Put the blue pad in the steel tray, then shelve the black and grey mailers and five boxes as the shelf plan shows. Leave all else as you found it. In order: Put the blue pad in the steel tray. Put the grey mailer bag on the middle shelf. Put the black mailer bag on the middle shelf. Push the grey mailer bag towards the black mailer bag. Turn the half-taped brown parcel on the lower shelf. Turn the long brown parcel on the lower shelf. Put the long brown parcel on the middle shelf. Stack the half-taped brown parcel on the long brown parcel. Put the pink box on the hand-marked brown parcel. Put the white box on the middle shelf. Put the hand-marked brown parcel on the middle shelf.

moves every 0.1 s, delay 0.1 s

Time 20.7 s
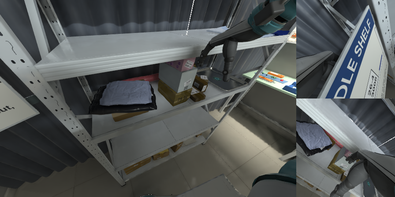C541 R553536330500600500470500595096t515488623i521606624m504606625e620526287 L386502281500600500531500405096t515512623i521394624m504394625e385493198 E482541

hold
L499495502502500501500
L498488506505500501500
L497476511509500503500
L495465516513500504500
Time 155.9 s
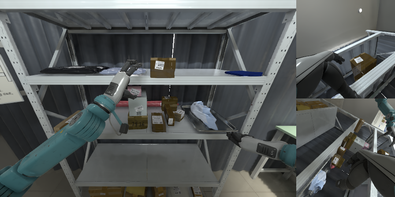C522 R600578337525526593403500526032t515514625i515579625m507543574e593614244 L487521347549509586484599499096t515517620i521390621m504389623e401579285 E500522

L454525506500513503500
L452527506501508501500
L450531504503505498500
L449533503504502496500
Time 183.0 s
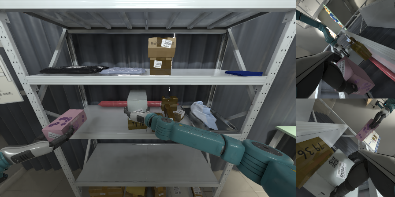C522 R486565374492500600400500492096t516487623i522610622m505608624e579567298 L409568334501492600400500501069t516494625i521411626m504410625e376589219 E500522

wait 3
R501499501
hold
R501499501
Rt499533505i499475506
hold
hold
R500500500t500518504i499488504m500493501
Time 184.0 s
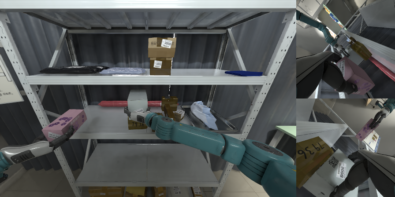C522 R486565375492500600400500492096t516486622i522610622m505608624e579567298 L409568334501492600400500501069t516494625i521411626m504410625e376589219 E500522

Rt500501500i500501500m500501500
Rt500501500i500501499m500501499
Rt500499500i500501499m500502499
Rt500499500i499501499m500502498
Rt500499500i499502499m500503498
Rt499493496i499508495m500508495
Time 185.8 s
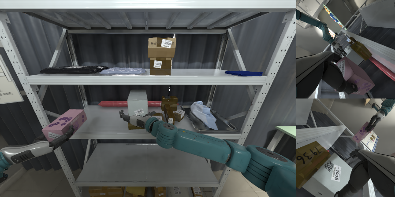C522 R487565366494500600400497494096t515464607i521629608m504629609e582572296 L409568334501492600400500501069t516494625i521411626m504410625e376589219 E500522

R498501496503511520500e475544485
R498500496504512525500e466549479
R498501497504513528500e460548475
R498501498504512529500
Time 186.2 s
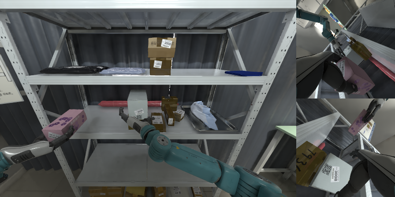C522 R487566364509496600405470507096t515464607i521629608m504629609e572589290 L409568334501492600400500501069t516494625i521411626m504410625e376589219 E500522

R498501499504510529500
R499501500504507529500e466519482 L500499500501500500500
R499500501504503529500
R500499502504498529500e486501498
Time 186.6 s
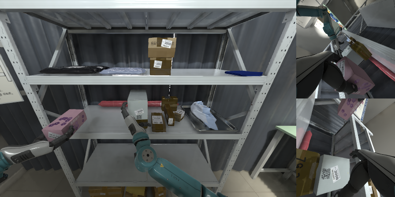C522 R487566363524499597428433517096t515464607i521629608m504629609e556602281 L409568334501491600400500501069t516494625i521411626m504410625e377589219 E500522

R500500503503494529500e495495504
R501500504503492528500
R501500505504490527500e500493506
R501501505504489526500e503491509
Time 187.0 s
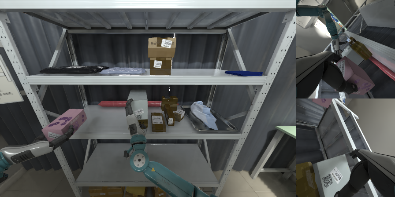C522 R487566365518503598460409510096t515464607i521629608m504629609e552602280 L409568334501491600400500501069t516494625i521411626m504410625e377589219 E500522

R502501505504489524500 L500500500
R502501505503490520500
R500500503502492515500
R500500502501495509500e500495504
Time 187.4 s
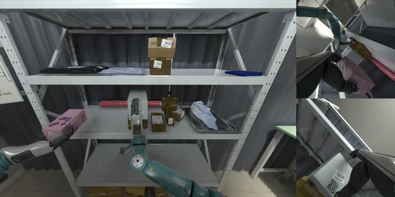C522 R487567367502501600492400501096t515464607i521629608m504629609e552599283 L409568334501491600400500501069t516494625i521411626m504410625e377589219 E500522

R500500501501498504500
hold
hold
hold
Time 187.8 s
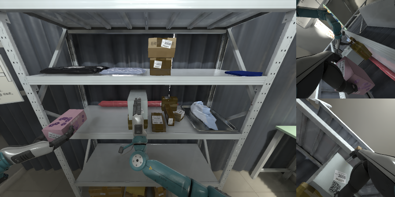C522 R487567367497499600500400499096t515464607i521629608m504629609e552598284 L409568334501491600400500501069t516494625i521411626m504410625e377590219 E500522

hold
hold
R499501499
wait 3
R500500507e500493506
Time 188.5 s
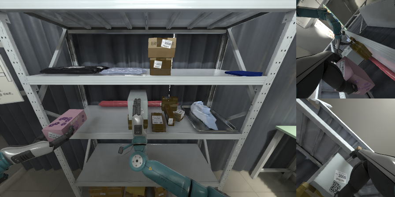C522 R486567367497500600500400500096t515464607i521629608m504629609e552598284 L409568334501491600400500501069t516494625i521411626m504410625e377590219 E500522

R500500513e500486512 Lt499471496
R500499518499500500500e498482514
R499499519e497482513
R499499516e496485510
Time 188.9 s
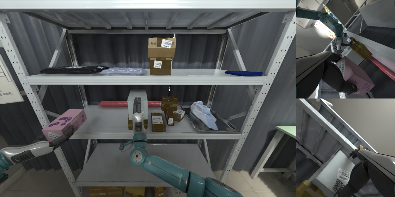C522 R486567373497500600500400500096t515464607i521629608m504629609e551594287 L409568334501491600400500501069t515494625i521411626m504410625e377590219 E500522

R499500511e497489507
hold
R500500502 Lt502471497m500510499
hold
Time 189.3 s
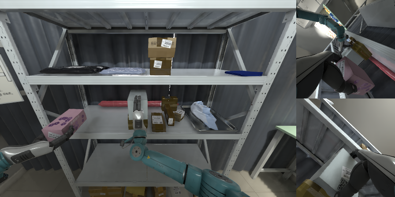C522 R486567376497500600500400500096t515464607i521629608m504629609e550589291 L409568334501491600400500501069t514494625i521411626m504410625e377589219 E500522

hold
hold
Rt500505505i500495505m500495505
Rt500501500i500489509m500489509
Ri500487510m500488510
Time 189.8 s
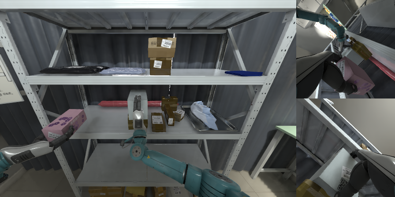C522 R486567377497501600500400501096t515465608i521628609m504629610e550589291 L409568334501491600400500501069t515494625i521411626m504410625e377589219 E500522

Rm500487509
Ri500500499m500487508
Rt500504503i500493503m500499500
Rt500505504m500500498
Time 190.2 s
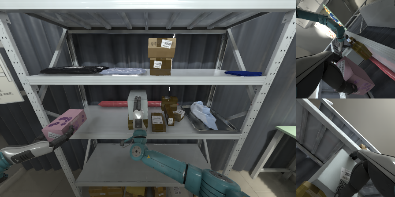C522 R486566376497500600501400500096t515465607i521620616m504616621e550589291 L409568334501491600400500501069t515494625i521411626m504410625e377589219 E500522

Rt500506504i500492504m500498498
Rt500505504
Rt500504503i500492504m500497501
Rt500504503m500497501
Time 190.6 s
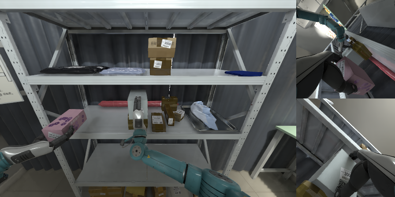C522 R486566377497500600501400500096t515470611i521618617m504617619e550588291 L409568334501491600400500501069t515494625i521411626m504410625e377589219 E500522

Rt500504502i499492504m500496501
Ri499491504
hold
hold
Lt503470497i499520499
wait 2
Rm500496501
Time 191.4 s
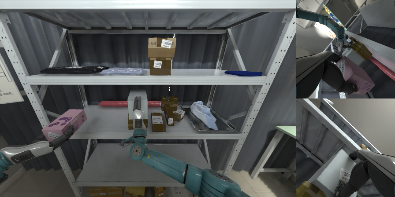C522 R486566377497500600501400500096t515471612i521617617m504616619e550589291 L409568334501491600400500501069t516494625i521411626m504410625e377589219 E500522

Ri500492503
hold
Rt500503502
Rt500504503i500492504
Rt500505503i500491504m500495501 Lt500470496
Ri500490504
hold
Rt500506503m500495501
Rt500507504i500489504m500494501
hold
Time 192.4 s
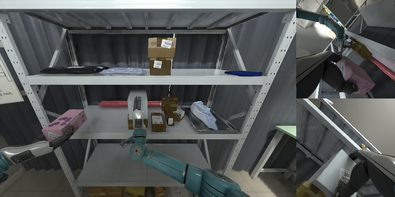C522 R486566377497500600501400500096t515473614i521616618m504615619e550589291 L409568334501491600400500501069t516494625i521411626m504410625e377589219 E500522

Rt500505502i499488505m500493502
Rt499504502i499487505m500492502
Rt499504502i499486505
Ri500484505m500491502
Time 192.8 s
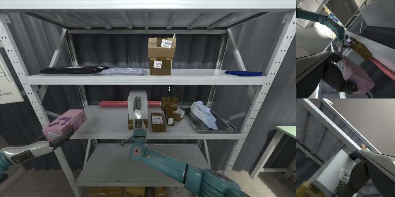C522 R486566377497500600501400500096t515478617i521616618m504615620e550588291 L409568334501491600400500501069t516494625i521411626m504410625e377589219 E500522

Rt499504501m500490502
Rt499504501i500483505
R500501499501500500500 Lt499471497
R501495496504500500500t498505502i499482506m500488502e503494504
R503492487507500500500e508494505
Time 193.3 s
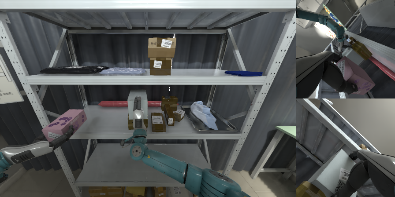C522 R486566376497500600500400500096t516479617i522615618m504615620e550588291 L409568334501491600400500501069t516494625i521411626m504410625e377589219 E500522

R506490474508501501500t498507502i499481506
R511493460509501501500
R516495449510501501500t497509503i499481506m500489502
R521498443510501501500
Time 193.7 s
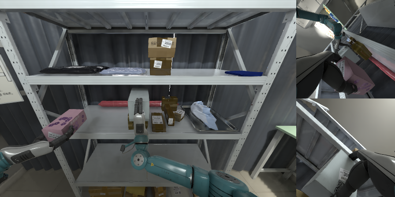C522 R489563364498490599501400490096t516478617i522614618m504613620e556590291 L409568334501491600400500501069t515494625i521411626m504410625e377589219 E500522

R525502440509501501500t496509503i499480506m501488502
R530506441509501501500
R534507443509502501500
R537504446510502501500
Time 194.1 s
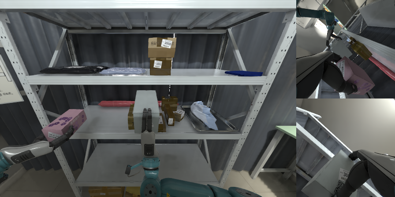C522 R500565340499480598502402480096t515477617i522614619m504613620e570598284 L409568334501491600400500501069t515494625i521411626m504410625e377590219 E500522

R541497450512502501500
R545486457514501501500t496508503e543494486
R547474465516501500500e545485490
R547464474517502501500e543478493
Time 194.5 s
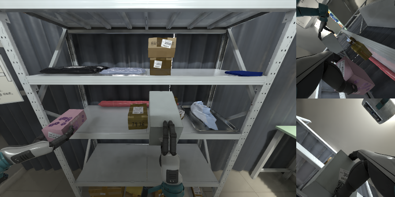C522 R517562320501467594502406467096t515477617i522613619m504613620e587600275 L409568334501491600400500501069t515494625i521411626m504410625e377590219 E500522

R546458481516502501500e541473494 Lt502470497
R545453487515502501500t498508502m500488502e540469494
R544451493514502500500e538466493
R543450501512502500500e535463491
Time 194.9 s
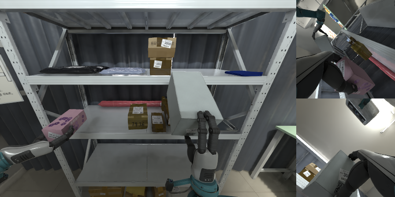C522 R537544312503449586502414449096t515476617i522613619m504613620e605590272 L409568334501491600400500501069t516494625i521411626m504410625e377589219 E500522

R543450509509502500500e532462489
R542452516504502500500e529463486
R541455524500502500500e524465486
R541458531496502501500e520467486
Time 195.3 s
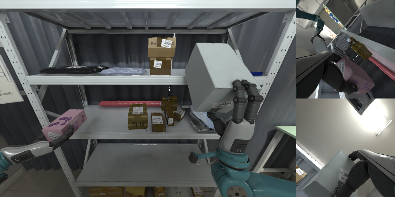C522 R554524317505443582500418443096t515477617i522613619m504613620e619574266 L409568334501491600400500501069t516494625i521411626m504410625e377590219 E500522

R540461536492502501500i499479506m501487503e517470486
R539464540489501500500e514472486
R538467544486501500500
R537471548483500500500
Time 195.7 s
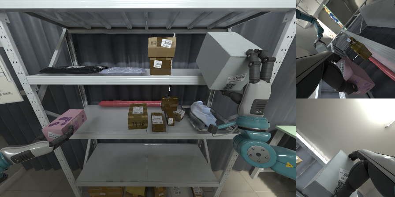C522 R571508332506454589499411454096t515477617i522613619m504613621e627561260 L409568334501491600400500501069t516494625i521411626m504410625e377589218 E500522

R535476551481500501500
R530483550481499501500
R523489547481498500500
R515495538484498499500
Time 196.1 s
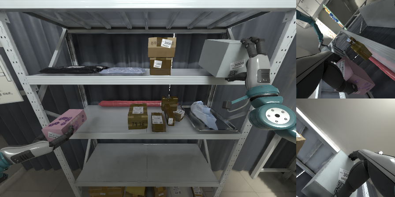C522 R584501353506481598500402481096t515477617i522613619m505613621e629554258 L409568334501491600400500501069t516494625i521411626m504410625e377589218 E500522

R508500525489499499500e497492507
R503505515493499500500e499494503
R501508508495500500500
R500507504497500500500
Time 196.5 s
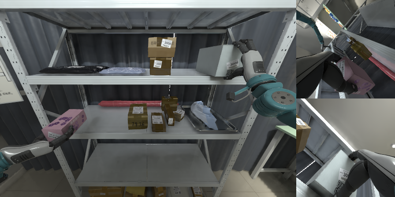C522 R588502363504498600500400498096t516477617i522613619m505613621e628550260 L409568334501491600400500501069t516494625i521411626m504410625e377589218 E500522

Rt497508502i499478505m500486502
hold
R500504501
R500504501
R500499500
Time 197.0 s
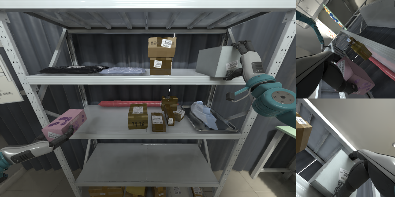C522 R588502363504499600500400499096t516478617i522613619m505613621e628550260 L409568334501491600400500501069t516494625i521411626m504410625e377589219 E500522

hold
hold
hold
Ri499477506m500485502
R500499500
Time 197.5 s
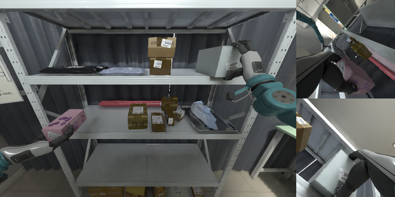C522 R588502363504500600500400500096t516478617i522613619m505613621e628550260 L409568334501491600400500501069t516494625i521411626m504410625e377589219 E500522

R500499500
hold
Rt497507503i499478506m500486503
R500500500t500503503i499490504m500493502
Rt500501500i500501500m500501500
Rt500501500i500502499m500502499
Rt501502500i500502498m500503498
Rt500499499i500501499m500502498
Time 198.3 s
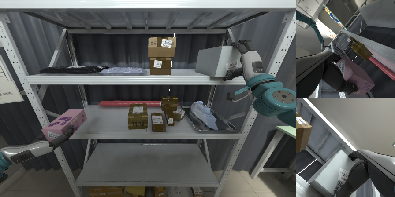C522 R588502363504500600500400500096t516475617i522616618m505615621e628550260 L409568334501491600400500501069t516494625i521411626m504410625e377589219 E500522

Rt499498498i500502498m500503498
Rt498493495i499509493m500509493
Rt496494495i499510493
Rt498494494i499506496
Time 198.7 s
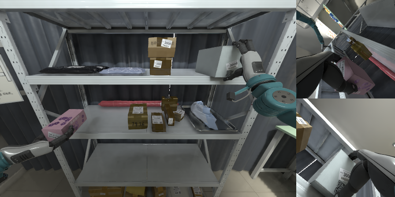C522 R588502363504500600500400500096t516472614i522619615m505619618e628550260 L409568334501491600400500501069t516494625i521411626m504410625e377589219 E500522

Rt499498497i500501500
R500501495500499500500t501501501
R499501487500498500500i500499501
R499494484500498500500
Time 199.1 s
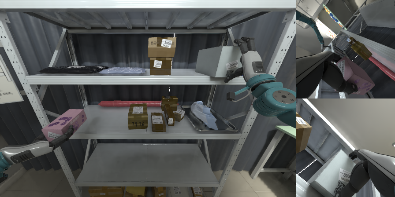C522 R588502363503500600500400500096t514467609i521625611m505625613e628550260 L409568334501491600400500501069t516494625i521411626m504410625e377589218 E500522

R499483487500498500500
R499477495
R499477503
R499483512
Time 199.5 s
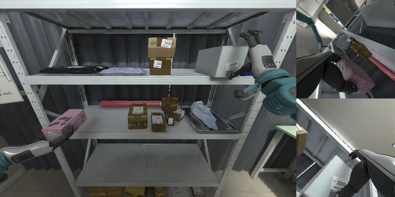C522 R588497358501499600500400499096t515469611i521624612m505625613e630548257 L409568334501491600400500501069t516494625i521411626m504410625e377589219 E500522

R500491519
R500498524
R501500526
R500501525t501502501e490498517
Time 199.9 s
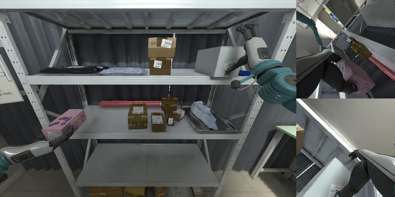C522 R587492365501500600500400500096t515467610i521624612m505625613e627547264 L409568334501491600400500501069t516494625i521411626m504410625e377589219 E500522

R500501521t501503502e492498513
R500500516e493500511
R500500513e494502509
R500500509t500503502e495502507
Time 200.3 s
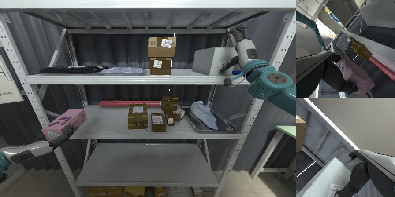C522 R587492373501500600500400500096t515468611i521624612m505625613e623547269 L409568334501491600400500501069t516494625i521411626m504410625e377589219 E500522

R500500505
hold
Rt500503502 Lt500471496
hold
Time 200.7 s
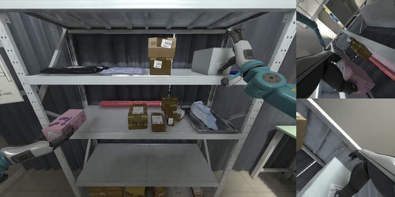C522 R587493376501500600500400500096t515468611i521624612m505625613e622547271 L409568334501491600400500501069t516494625i521411626m504410625e377589219 E500522

hold
R500500490t500499499i500504497m499504497
R499501481500499499500t500496496i500504496m499505496
R496504475500498495500
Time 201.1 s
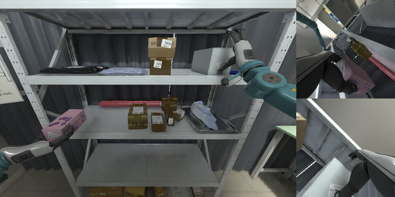C522 R587493374501500600500400500096t516470612i521625611m505625612e622547270 L409568334501491600400500501069t515494625i521411626m504410625e377589218 E500522

R490509475500496489500t500496496i500502498
R478519479500494479500
R468529484499492471500
R459537490500491467500
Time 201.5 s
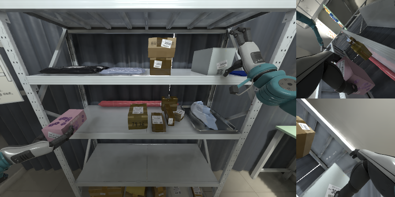C522 R582497365496500600484401499096t515465607i521629608m504630609e627548262 L409568334501491600400500501069t515494625i521411626m504410625e377589219 E500522

R455543494501491466500
R453547499503494468500e497508506
R454548502505497471500
R455549504507499476500
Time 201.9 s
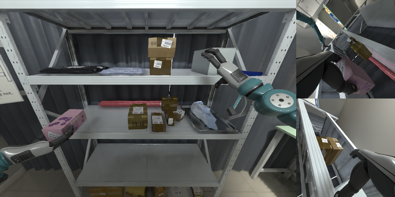C522 R564514362486503599441420494096t515464607i521629608m504630609e628551261 L409568334501491600400500501069t515494625i521411626m504410625e377589219 E500522

R456551505507500481500
R456551505508501485500
R457551505509502488500e482519523
R457552504510502489500
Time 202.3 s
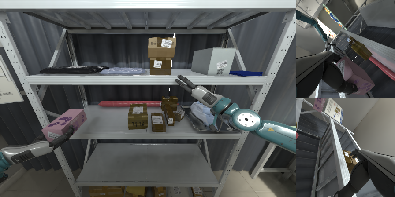C522 R546535363486497599420442487096t515464607i521629608m504630609e623558268 L409568334501491600400500501069t515494625i521411626m504410625e377589219 E500522

R457552503510502489500
R457552502508503490500
R456551501507505492500e469527521
R455549500505506495500e464528520
